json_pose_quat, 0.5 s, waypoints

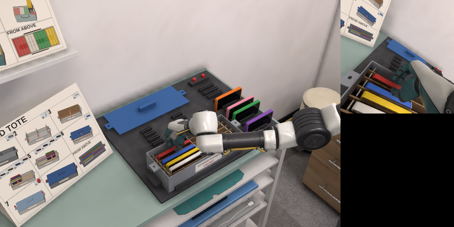R 647 -402 96, 13 -1 -99, 49 -87 7, 16, tips 14 31 124, 25 63 126, 5 61 125, -9 41 58, -21 38 54. Base. Camera 720 555 1106, -5 -74 -67, -100 7 -1
{"arm": {"position": [0.647, -0.402, 0.096], "rotation": [0.023, 0.965, 0.253, 0.060], "gripper": 0.016, "thumb": [0.014, 0.031, 0.124], "index": [0.025, 0.063, 0.126], "middle": [0.005, 0.061, 0.125], "ring": [-0.009, 0.041, 0.058], "little": [-0.021, 0.038, 0.054]}, "base": [0.000, 0.000, 0.000]}

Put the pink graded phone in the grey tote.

{"arm": {"position": [0.616, -0.428, 0.124], "gripper": 0.017, "thumb": [0.015, 0.030, 0.125], "index": [0.025, 0.062, 0.125], "middle": [0.006, 0.062, 0.125], "ring": [-0.009, 0.039, 0.061], "little": [-0.021, 0.038, 0.057]}, "base": [0.000, 0.000, 0.001]}
